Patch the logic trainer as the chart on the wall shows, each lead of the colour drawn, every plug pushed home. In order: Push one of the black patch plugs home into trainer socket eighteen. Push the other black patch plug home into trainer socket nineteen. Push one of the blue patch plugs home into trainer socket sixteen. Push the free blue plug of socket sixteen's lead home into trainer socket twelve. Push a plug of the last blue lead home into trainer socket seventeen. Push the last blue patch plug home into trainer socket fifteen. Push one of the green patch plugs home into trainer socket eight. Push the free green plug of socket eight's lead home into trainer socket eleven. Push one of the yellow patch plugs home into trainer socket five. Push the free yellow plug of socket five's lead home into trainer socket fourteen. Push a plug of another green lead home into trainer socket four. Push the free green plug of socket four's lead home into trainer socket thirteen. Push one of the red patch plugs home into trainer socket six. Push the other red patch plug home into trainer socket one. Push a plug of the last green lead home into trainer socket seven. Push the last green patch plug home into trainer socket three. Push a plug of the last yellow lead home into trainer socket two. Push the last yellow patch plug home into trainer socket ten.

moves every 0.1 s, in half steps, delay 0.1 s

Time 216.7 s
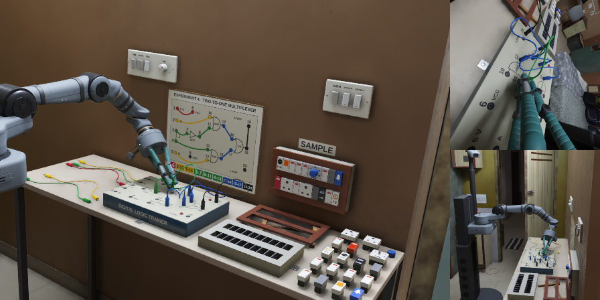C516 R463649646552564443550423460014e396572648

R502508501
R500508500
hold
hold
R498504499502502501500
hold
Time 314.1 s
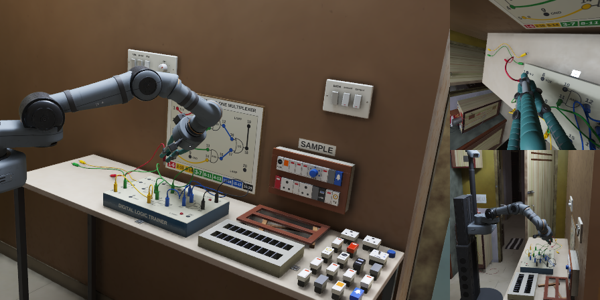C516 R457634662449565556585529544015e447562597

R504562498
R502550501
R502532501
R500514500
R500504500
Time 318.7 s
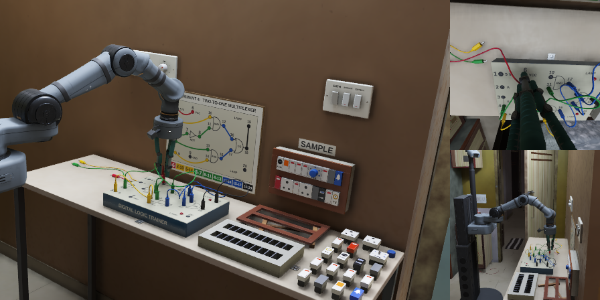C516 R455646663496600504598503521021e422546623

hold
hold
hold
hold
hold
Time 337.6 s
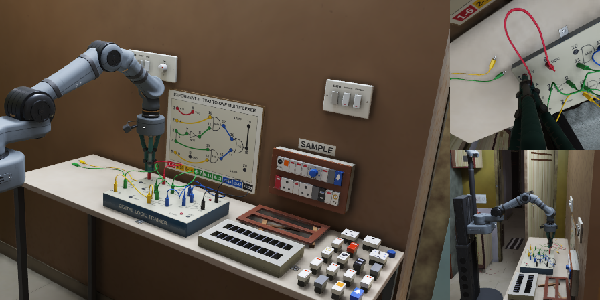C516 R440648673501600501595499470005e409545633

R500552500
hold
hold
hold
hold
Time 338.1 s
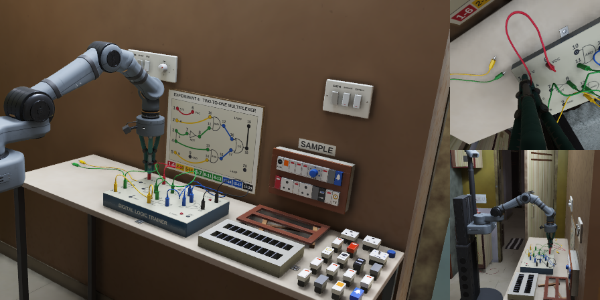C516 R440649673501600501595499470006e409545633

hold
hold
hold
R500526500
R500510500496500502516
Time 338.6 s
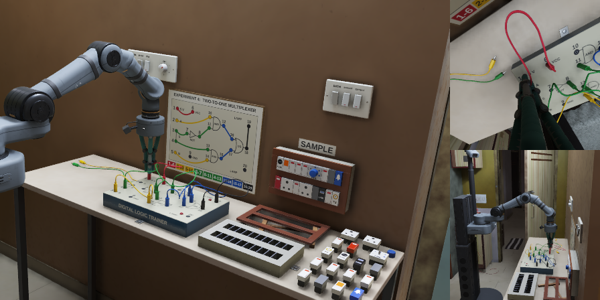C516 R440649673501600501595499470006e409545633

R500504500
R500502500
hold
hold
R502502501
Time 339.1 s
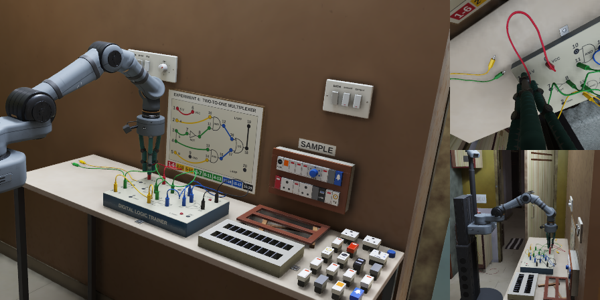C516 R440649673500600499595500470022e409545633

R500498500
R497490500
R496480502
R493468502500500500503
R493458502
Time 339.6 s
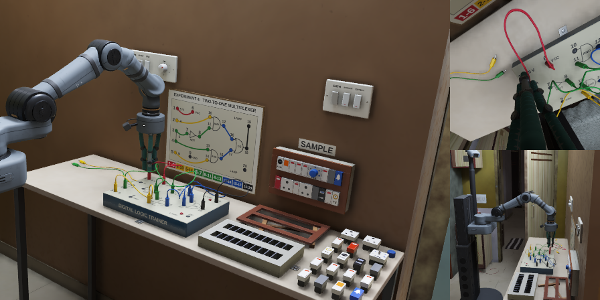C516 R440645673500600500595500469022e409543633

R497442500500498500500
R502430501498496499500
R495432506492488494500
R486448512487480490500
R477482520484474488500
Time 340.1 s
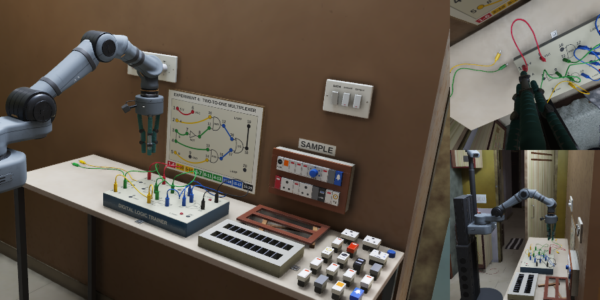C516 R438628675505600496597494478025e403537632

R474512521482470487500
R474526521482470484500
R474528521484470485500
R473528522484472485500
R473528522484472485500
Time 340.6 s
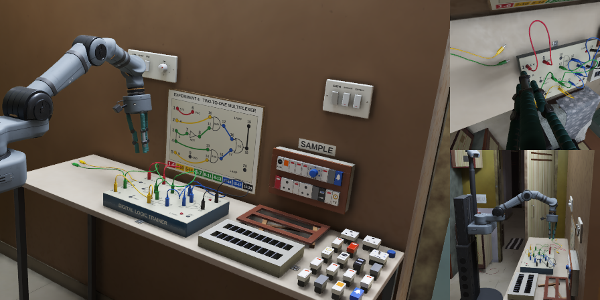C516 R431633680521596483598480507025e393543642

R472528521485470484500
R472528521485470484500
R470528523484472485500
R471528526484472485500
R471530526485470486500
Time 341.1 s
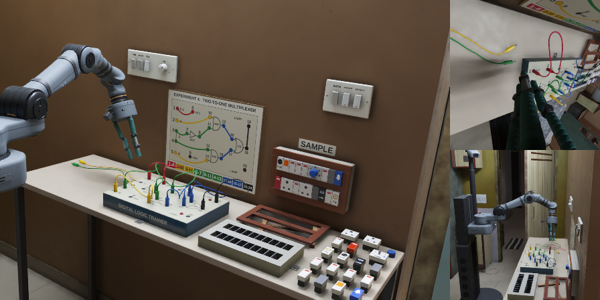C516 R424640687539589477588471537025e380552652

R471530526485470486500
R471532526484472485500
R471538526485472486500
R474544521487476488500
R482544514490480490500
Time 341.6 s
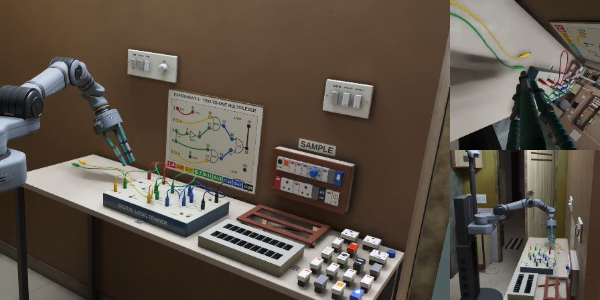C516 R416650694556580477571468563025e368565659

R490536510493486492500
R494524508495492496500
R498510503498496499500
hold
hold
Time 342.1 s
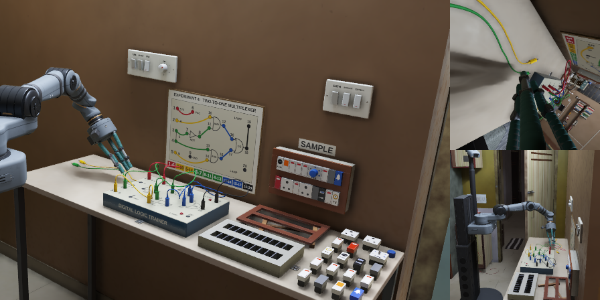C516 R414655695561576478565468569025e364571660

hold
R507504498500502500500
R516508492500504500500
R532514484500508500500
R543520480500512500500
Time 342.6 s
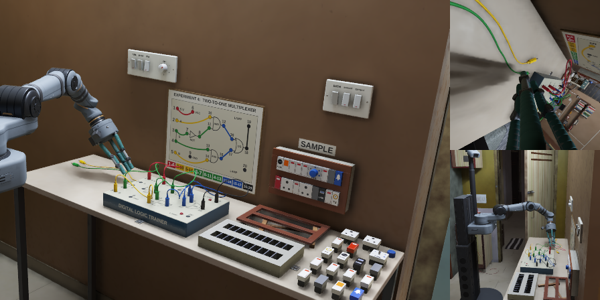C516 R418657693560576476567468567025e367573660

R542522481500512500500
R532522484501508498500
R517522490501504498500
R508522496500502500500
R503518500
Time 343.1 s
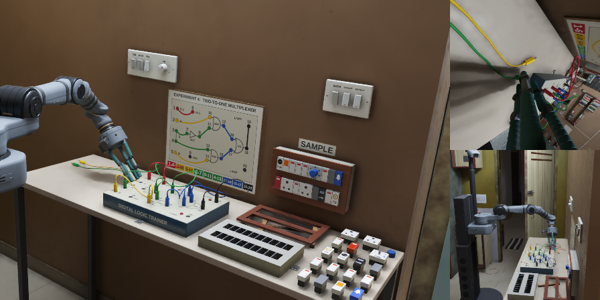C516 R425663690558576472572468562025e372580659

R500516500
hold
hold
R497504500500500500490
R494506501500500500475
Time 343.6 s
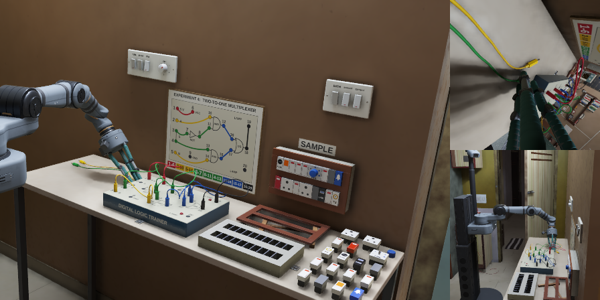C516 R425665690559576472572468562024e372582659

hold
hold
hold
R500492503
R500480503
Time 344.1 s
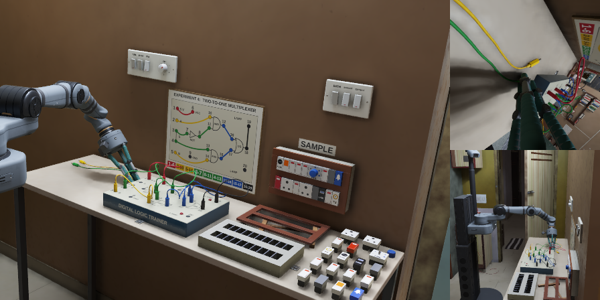C516 R424665690559576472571468562015e371581659

R501466498505504504500
R503458492510506507500
R507458488516510515500
R509460484523512520500
R510458483524514521500
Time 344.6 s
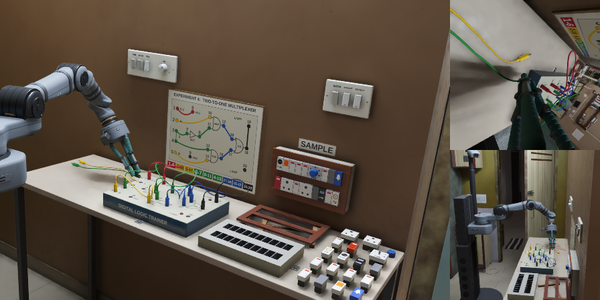C516 R426655688550584479578467553015e378561655

R509456482526516522500
R508456483526516522500
R510456483526514522500
R510458483525514524500
R512460481525514524500
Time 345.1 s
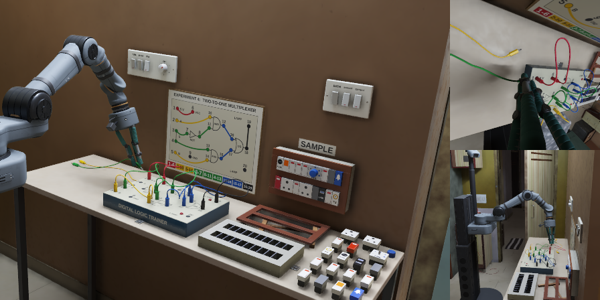C516 R428643683530595496590473534015e389539641

R511464478526514522500
R511466476526514522500
R512470474524514521500
R512474471526514522500
R514478468526514522500
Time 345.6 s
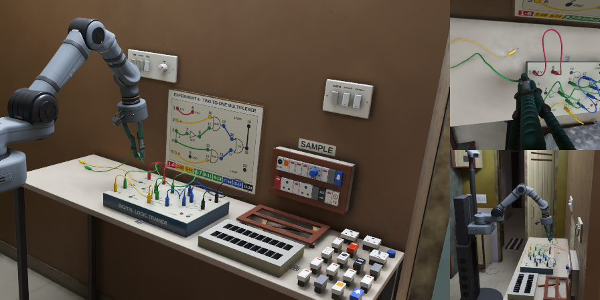C516 R431634676512598518598485516015e399526623

R515480464526514522500
R514486461526514522500
R514490458526512522500
R515492456526512522500
R515494454528512523500
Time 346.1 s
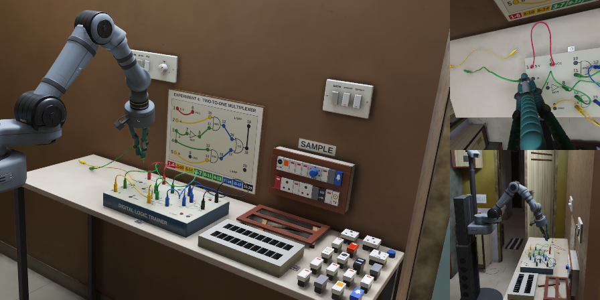C516 R434630665498592540600502501015e410521603

R515494454528512523500
R515494454528512523500
R514494455528512523500
R515496456528512523500
R515502456526512522500
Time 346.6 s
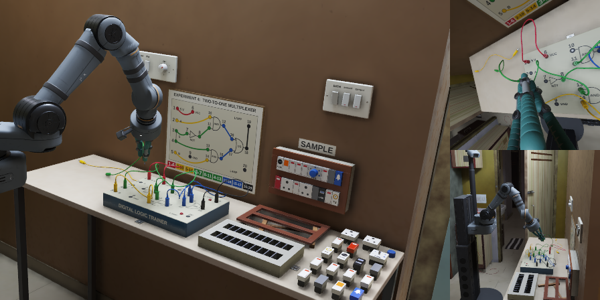C516 R438629652487577563597524491015e422524584

R514512461524512518500
R510534470518510513500
R506552482511506508500
R503562492
R501560498
